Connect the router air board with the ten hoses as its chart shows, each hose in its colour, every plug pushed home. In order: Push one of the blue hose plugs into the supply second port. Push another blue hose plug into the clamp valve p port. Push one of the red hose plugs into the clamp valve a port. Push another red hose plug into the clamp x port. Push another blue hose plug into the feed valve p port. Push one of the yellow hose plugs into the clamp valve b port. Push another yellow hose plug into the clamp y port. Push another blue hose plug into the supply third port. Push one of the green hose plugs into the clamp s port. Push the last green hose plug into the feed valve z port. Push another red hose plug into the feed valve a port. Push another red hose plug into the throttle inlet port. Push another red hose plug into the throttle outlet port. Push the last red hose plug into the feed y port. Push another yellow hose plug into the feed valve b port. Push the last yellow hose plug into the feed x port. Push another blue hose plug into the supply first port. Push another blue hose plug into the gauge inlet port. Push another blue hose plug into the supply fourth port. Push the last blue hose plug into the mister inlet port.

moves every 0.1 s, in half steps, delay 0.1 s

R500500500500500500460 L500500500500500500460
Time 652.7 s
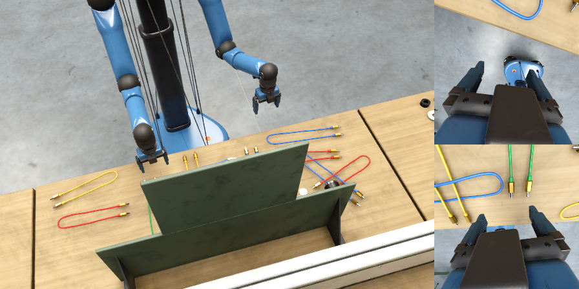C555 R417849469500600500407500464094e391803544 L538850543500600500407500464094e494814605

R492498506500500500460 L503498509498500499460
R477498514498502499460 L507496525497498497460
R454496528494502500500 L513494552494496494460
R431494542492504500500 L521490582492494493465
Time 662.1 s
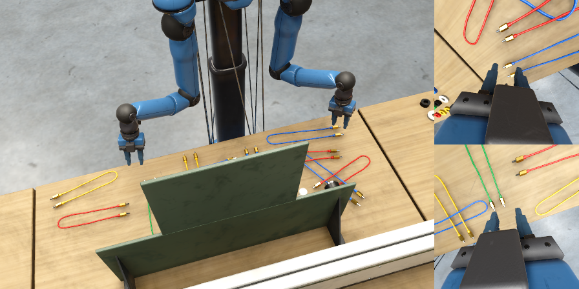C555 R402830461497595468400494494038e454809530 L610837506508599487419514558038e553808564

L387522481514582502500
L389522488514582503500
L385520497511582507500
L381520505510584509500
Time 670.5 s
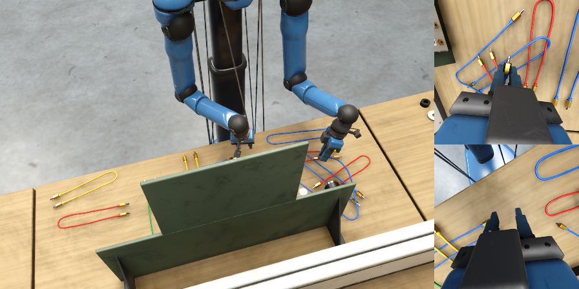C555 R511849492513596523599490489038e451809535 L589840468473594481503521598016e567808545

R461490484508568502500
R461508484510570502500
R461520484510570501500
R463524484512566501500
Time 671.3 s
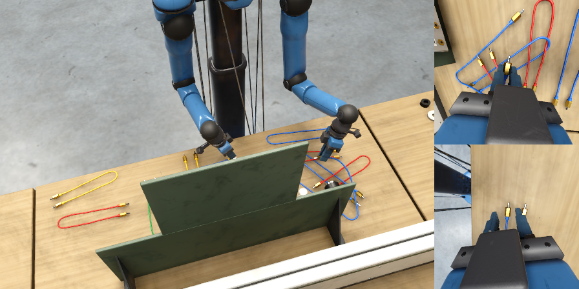C555 R496853485531594517550500413038e448807549 L589840468473594481503521598016e567808545

R498502500500504500500
R500500500500500500500
hold
hold
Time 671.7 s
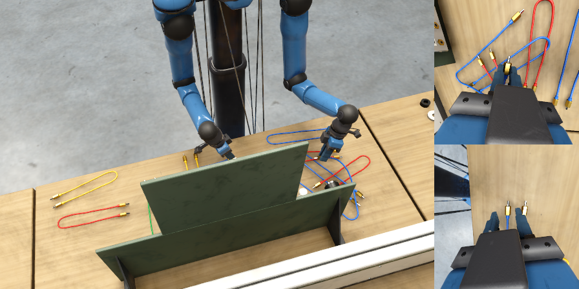C555 R495853485532593516546500411038e448807550 L589840468473594481503521598016e567808545

hold
hold
hold
hold
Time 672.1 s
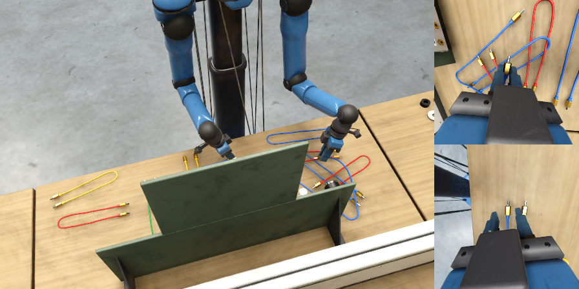C555 R495853485532593516546500411038e448807550 L589840468473594481503521598016e567808545

R498510500500508500491
R498522500500518500500
R498534500500526500500
R498542500500528500500
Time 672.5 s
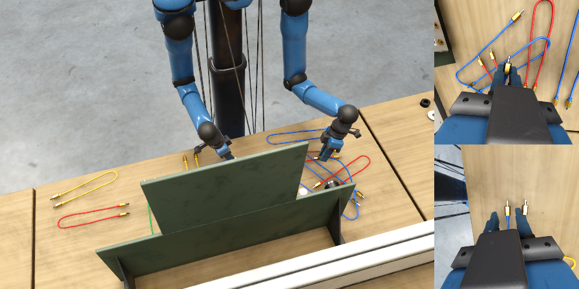C555 R495857485533593514538500407038e448806551 L589840468473594481503521598016e567808545

R498540500500520500500
R498532500500510500500
R500522498
R500512498
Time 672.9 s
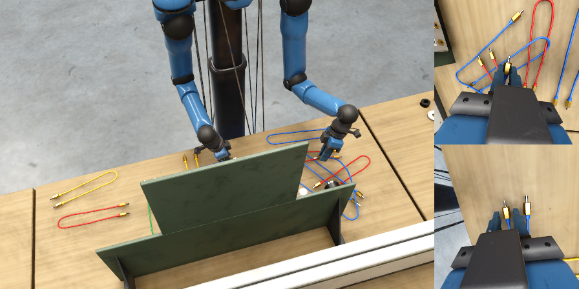C555 R495865485534593510526501403029e447806554 L589840468473594481503521598016e567808545

R500504500
hold
hold
R500502500500500500471
hold
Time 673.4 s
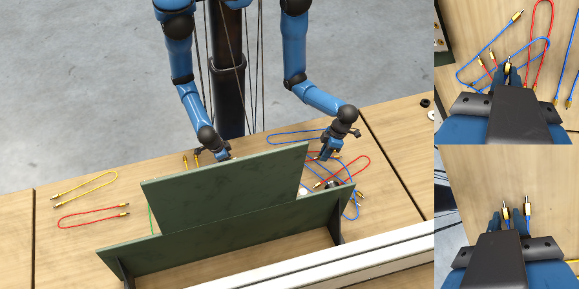C555 R495866484535593509526500403029e447806554 L589840468473594481503521598016e567808545

hold
hold
R500502502
hold
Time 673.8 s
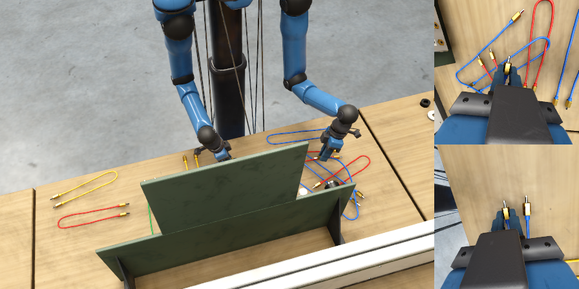C555 R495866484535593509526500403016e447805554 L589840468473594481503521598016e567808545

hold
hold
R500500500500500500514
R500498500
R500486500
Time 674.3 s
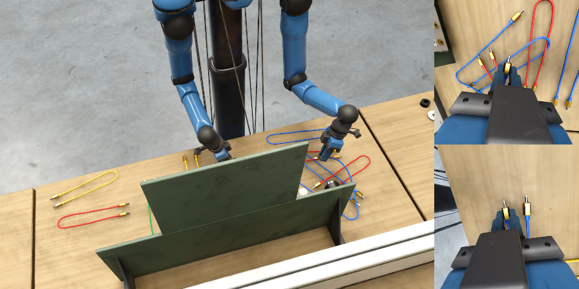C555 R495866484535593509526500403016e447805554 L589840468473594481503521598016e567808545

R500476500
R500472502
R500472500
R500484500
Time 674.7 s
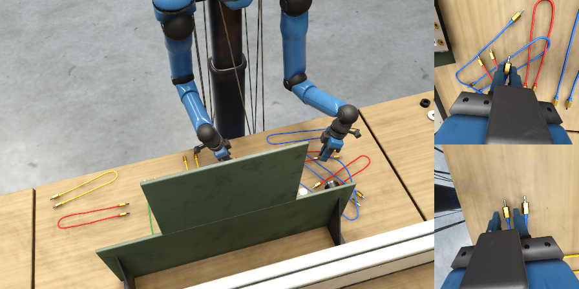C555 R495861484535593509526500403030e447805554 L589840468473594481503521598016e567808545

hold
hold
R500482500 L493484496498492501500
R499464498500502500500 L486464490495480505500
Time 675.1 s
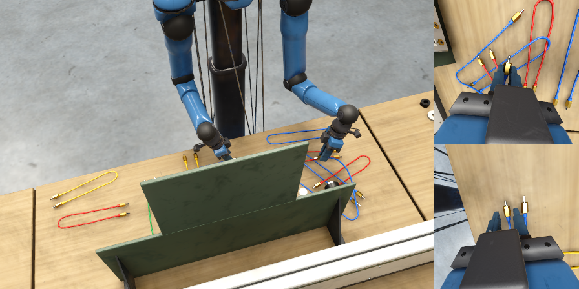C555 R495859484535593509526500403030e447805554 L589840468473594481503521598016e567808545

R488450489501514504500 L473434485489466510500
R475442477502528507508 L462408478486452515500
R457450458504548509500 L457400473487444519500
R440466443503566511500 L457408473492442523500
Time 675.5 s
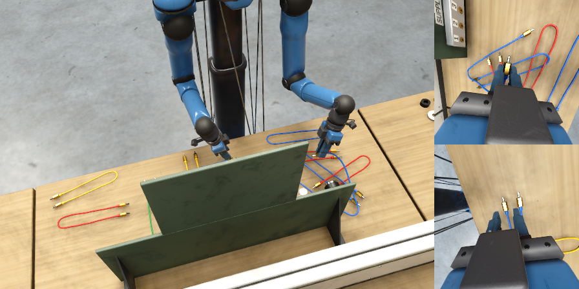C555 R492849482533594506515501401030e448806553 L584827464474591467477527593016e565808547

R432476437501576511500 L458434471501436521500
R432478435499580510500 L458464471510430519500
R431478433499580506500 L458486471516424519500
R431478433497580503500 L460498471518422519500
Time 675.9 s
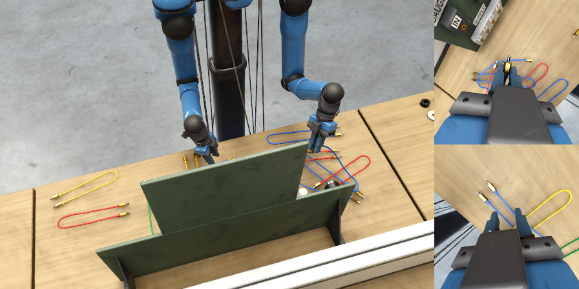C555 R478843469525596491461502408038e453807550 L574812458480587455432521570016e564808545

R432478435496578501500 L460506471516420517500
R436480442494570499500 L461512474513422514500
R453484457493552496500 L468532473510432511500
R470490472495534497500 L476558471508444508500
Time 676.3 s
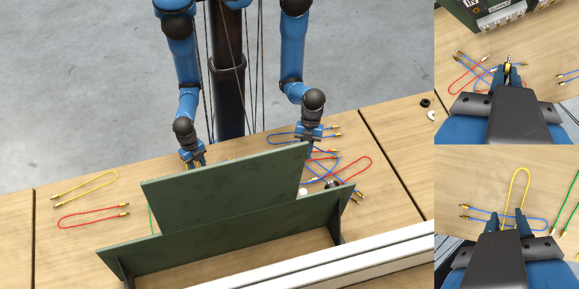C555 R463838455516596477417500444038e456808544 L566813452496591459402505521016e562807540

R487494486498516500500 L485584469507458506500
L490602466505468503500
L495604462504474501500
L501594457502480500500
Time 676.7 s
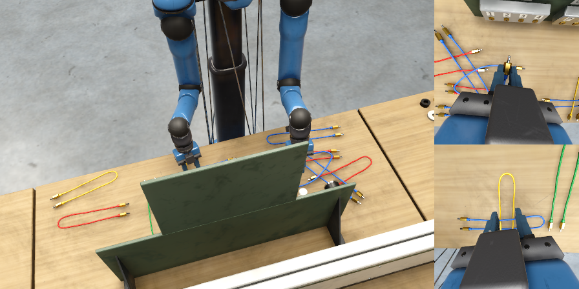C555 R459836451513595472409501458038e456808542 L562831445505593465401500486016e559807539

L508574446500488500500
L512554437500494502500
L516538438
L516530446
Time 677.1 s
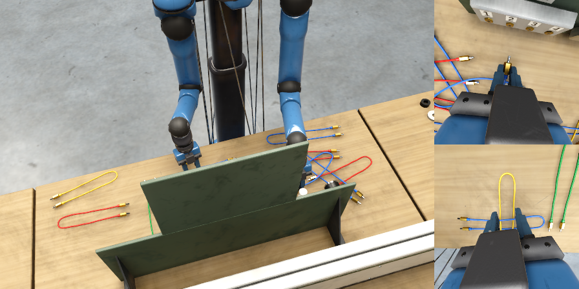C555 R459836451513595472409500458038e456808542 L563848433509594467403500475016e559805531

L511518466
L506508483
L504502493
L500500498
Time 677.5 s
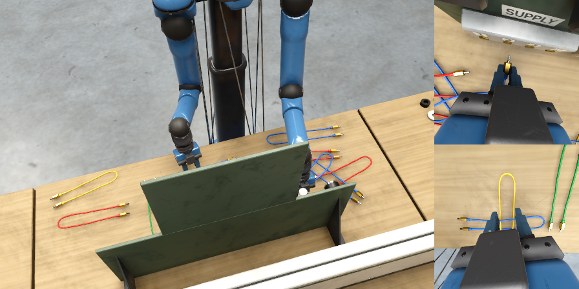C555 R460836451513595472409500458038e456808542 L565853424508594466403500475016e560802524

hold
hold
hold
hold
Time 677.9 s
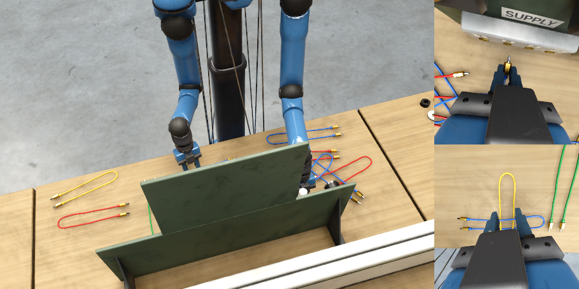C555 R459836451513595472409500458038e456808542 L565853424508594466403500475016e560802524

hold
hold
hold
L508500494
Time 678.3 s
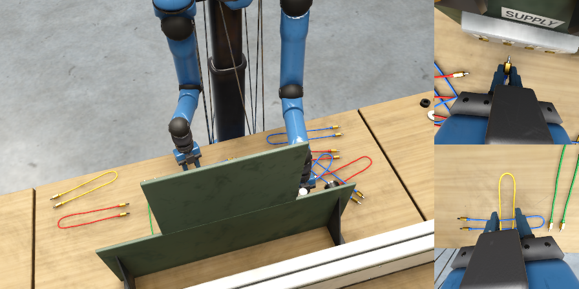C555 R459836451513595472409500458038e456808542 L565853424508594466403500475016e560802524

L514500487
L513498483
L511498482
L508498484
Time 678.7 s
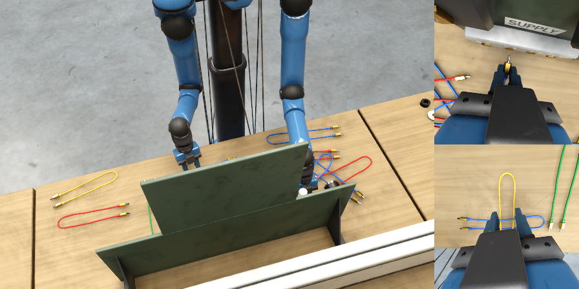C555 R459836451513595472409500458038e456808542 L567853421508594466403500475016e561801520

L506500485
L504498483
L505498479496500499500
L505498481
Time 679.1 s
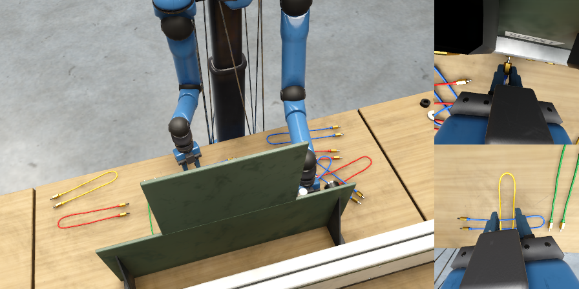C555 R459836451513595472409500458038e456808542 L569853419508594467403500475016e561799518

hold
hold
hold
L504498485
L505496479496498499500
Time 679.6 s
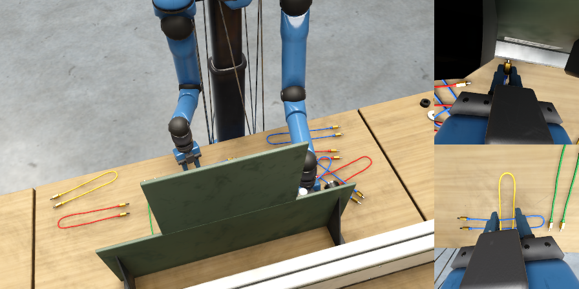C555 R459836451513595472409500458038e456808542 L569853418508594466403500476016e561799517

L506496475494498499500
L508496469492500498500
L508496469
L507494473
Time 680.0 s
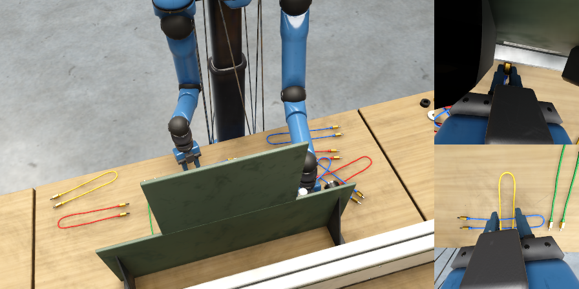C555 R459836452513595472409500458038e456808542 L569853416509594466403500475016e561798515

hold
L508496475
L506496483494500499500
L502498490496500499500
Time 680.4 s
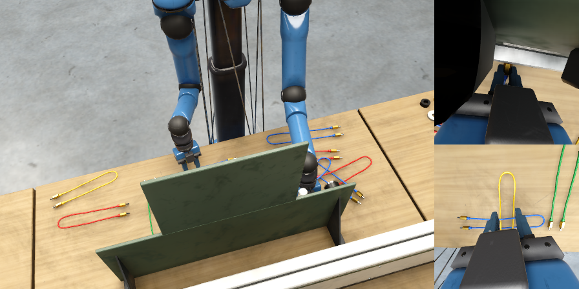C555 R459836452513595472409500458038e456808542 L569853416508594467403500475016e561798515

L502500492
hold
hold
L500500498500500500500
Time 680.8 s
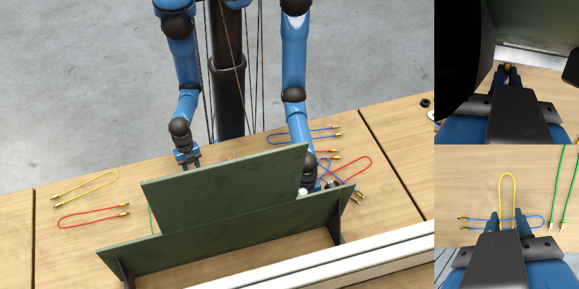C555 R459836451513595472409500458038e456808542 L569853416508594467403500475016e561798516

L499500504
hold
L499500506
hold
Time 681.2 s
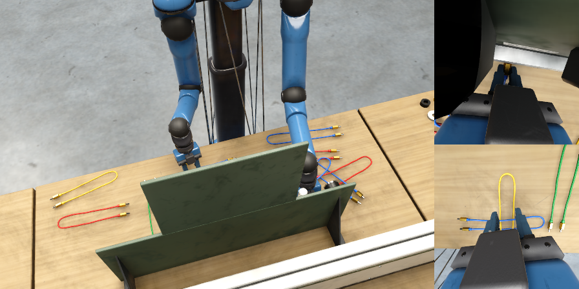C555 R460837451513595473409500458038e456808542 L569853416508594466403500475016e561799516

hold
hold
hold
R483500504500504500500 L500500500
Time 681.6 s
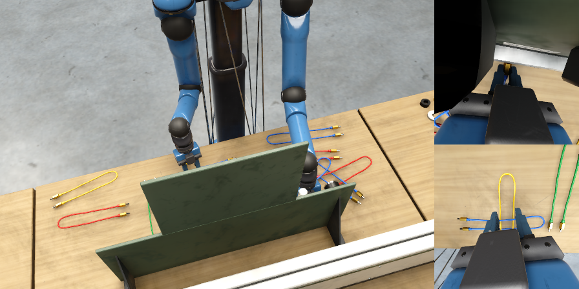C555 R459837451513595472409500458038e456808542 L569853416508594466403500475016e561799516

R461500508500508500500 L501500496500500500511
R432498509502512500500
R405500507502516500500 L501498496
R390502511504520501500 L500492502
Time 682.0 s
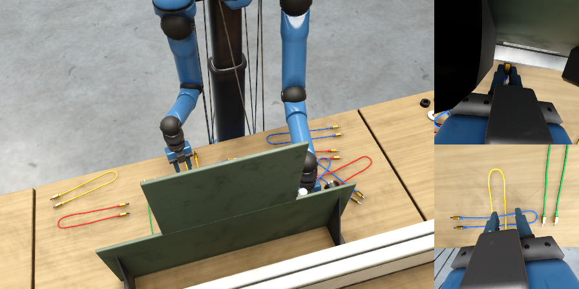C555 R448836453511595472407501465038e457808542 L569853416508594466403500475021e561798516

R386500518503520503500 L498484510
R384498526503520503500 L494468525
R387500531503522503500 L489454543
R389500529501522502500 L484452564502502499500
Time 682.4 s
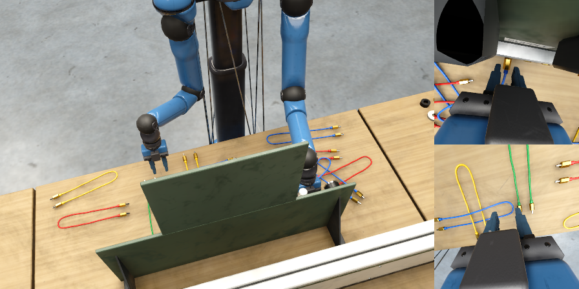C555 R423837457507596473402501479038e459809537 L568847420508594466403500475027e561800518

R397500523501518502500 L478458577502506499511
R422498515503514503500 L470476569504522499500
R450498508503510503500 L464496551511544499500
R477500502 L462516527513564499500
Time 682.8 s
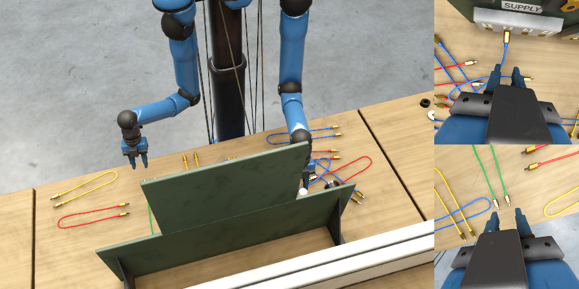C555 R404836461502596473400500492038e455809531 L563840435505594467401501488027e560804530

L462526513513576499500
R500500498500500500500 L461528508508580500500
L459528508505582503500
L458526510500582506500
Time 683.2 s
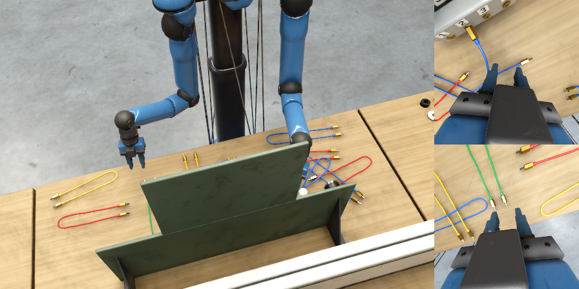C555 R402837461502596474400500493038e454809530 L554846438489597476410501544038e560804530

L458524510498580508500
L459526508494578509500
L463524507491572510500
L474516506492554508500
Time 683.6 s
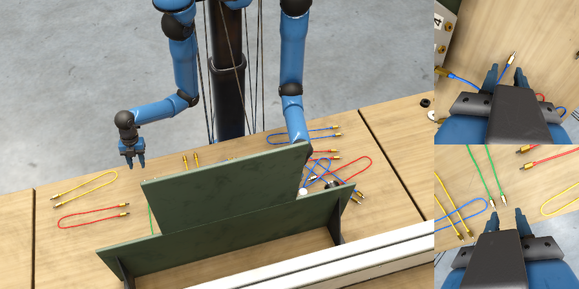C555 R402837461502596474400500493038e453809529 L545852440472595486451499587038e560804528

L485508502495534505500
L491504502497516503500
hold
L500500502500500500500
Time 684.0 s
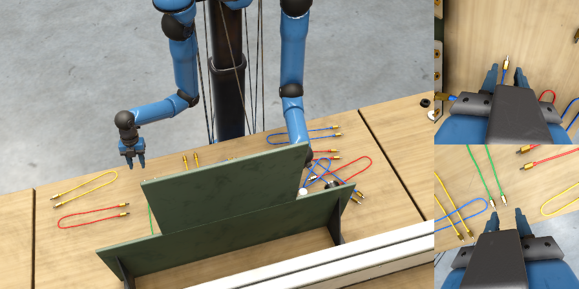C555 R402837461502596474400500493038e453809529 L541853440466593490472500596038e560803526

hold
hold
L500510500500500500492
L500522500
L500534500500502500500
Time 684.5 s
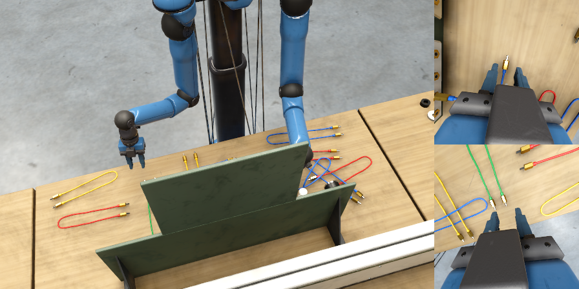C555 R402837461502596474400500493038e453809529 L541854440466593490472500596038e560803526

L498540500
L498540500
L500534500
L500522500
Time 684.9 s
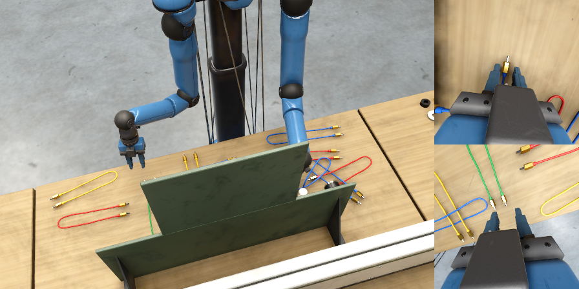C555 R402837461502596474400500493038e453809529 L541863440465593490473500596030e560803526

L500510500
hold
L500502502500500500470
hold
hold
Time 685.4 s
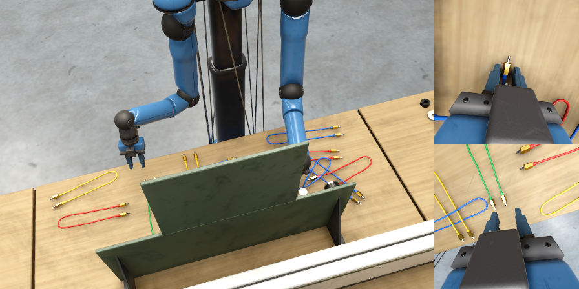C555 R402837461502596474400500493038e453809529 L541866440466593490473500596029e560803525

hold
L500502498
hold
hold
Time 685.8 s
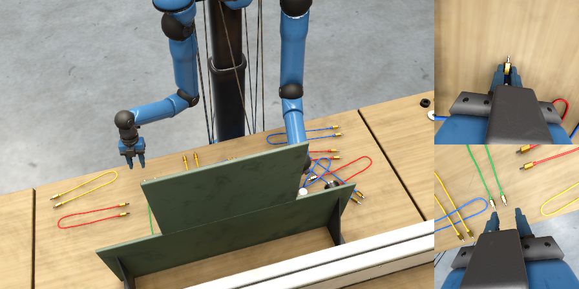C555 R402837461502596474400500493038e454809529 L541866440465593490473500596016e560803525

hold
L500490500
L500476500500498500500
L494462499502488499500
L485454494505474495500
